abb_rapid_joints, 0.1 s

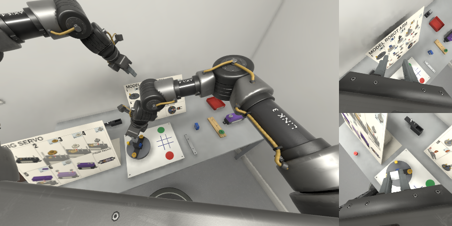R joints 94 -14 -101 94 -51 -9 -67, 395 219 234, 5 48 -88, 99 -10 0, 19. L joints 116 41 -106 95 -62 6 -62, 648 256 406, 43 -25 -87, -50 -87 0, 40. Torso joints 832. Base. Head 5 50. Camera 127 7 723, 64 6 -77, 9 -100 0
T_ROB_R: MoveAbsJ [93.8,-13.8,-101.4,94.3,-51.1,-8.8,-67.4], vmax, fine, tool0;
T_ROB_R: g_MoveTo 19.0;
T_ROB_L: MoveAbsJ [115.6,40.7,-105.8,94.9,-62.1,6.3,-62.0], vmax, fine, tool0;
T_ROB_L: g_MoveTo 39.6;
Set_torso [831.8];
Set_base [0.0,0.0,0.0];
Set_head [5.1,50.0];

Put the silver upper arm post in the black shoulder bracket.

T_ROB_R: MoveAbsJ [93.2,-13.8,-102.0,94.1,-50.7,-9.3,-67.9], vmax, fine, tool0;
T_ROB_R: g_MoveTo 1.2;
T_ROB_L: MoveAbsJ [115.6,40.6,-105.9,94.8,-62.1,6.3,-62.0], vmax, fine, tool0;
